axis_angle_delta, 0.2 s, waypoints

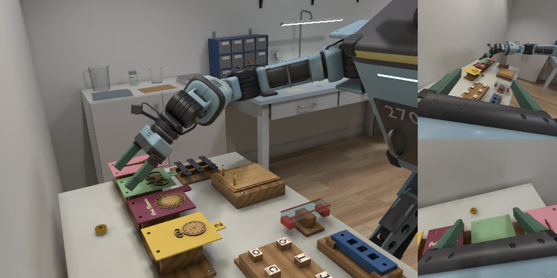R 777 -250 98, 78 1 -63, 1 -100 0, 110. L 433 292 285, 47 -87 -13, -88 -45 -17, 110. Base. Camera 890 516 451, -37 -86 -35, -91 42 -6

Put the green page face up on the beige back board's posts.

right position: 0.3 -0.2 -1.2
left position: 0.0 0.0 0.0
base: 0.0 0.0 0.0
